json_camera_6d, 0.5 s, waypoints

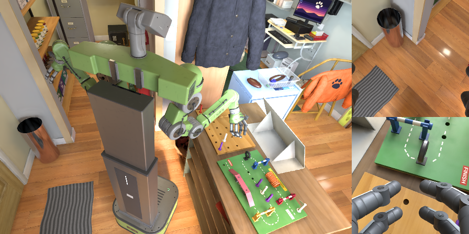R 402 108 1287, 30 91 29, -78 41 -47, 21, tips 18 -18 146, 18 19 146, -18 18 147, -18 -18 147. L -744 -272 1319, -47 40 79, 56 -56 61, 126, tips 18 74 147, 18 -74 147, -18 -74 147, -18 74 147. Base. Camera 1093, 6 -71 -70
{"right": {"position": [0.402, 0.108, 1.287], "rotation": [0.550, 0.083, -0.831, -0.778, 0.413, -0.474], "gripper": 0.021, "thumb": [0.018, -0.018, 0.146], "index": [0.018, 0.019, 0.146], "middle": [-0.018, 0.018, 0.147], "ring": [-0.018, -0.018, 0.147]}, "left": {"position": [-0.744, -0.272, 1.319], "rotation": [-0.686, -0.727, -0.034, 0.559, -0.557, 0.615], "gripper": 0.126, "thumb": [0.018, 0.074, 0.147], "index": [0.018, -0.074, 0.147], "middle": [-0.018, -0.074, 0.147], "ring": [-0.018, 0.074, 0.147]}, "base": [0.000, 0.000, 0.000]}

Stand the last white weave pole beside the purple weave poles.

{"right": {"position": [0.340, 0.099, 1.320], "rotation": [0.453, 0.100, -0.886, -0.856, 0.326, -0.401], "gripper": 0.021, "thumb": [0.018, -0.018, 0.146], "index": [0.018, 0.018, 0.147], "middle": [-0.018, 0.018, 0.147], "ring": [-0.018, -0.018, 0.147]}, "left": {"position": [-0.745, -0.272, 1.319], "rotation": [-0.687, -0.726, -0.034, 0.559, -0.557, 0.614], "gripper": 0.126, "thumb": [0.018, 0.074, 0.147], "index": [0.018, -0.074, 0.147], "middle": [-0.018, -0.074, 0.147], "ring": [-0.018, 0.074, 0.147]}, "base": [0.000, 0.000, 0.000]}
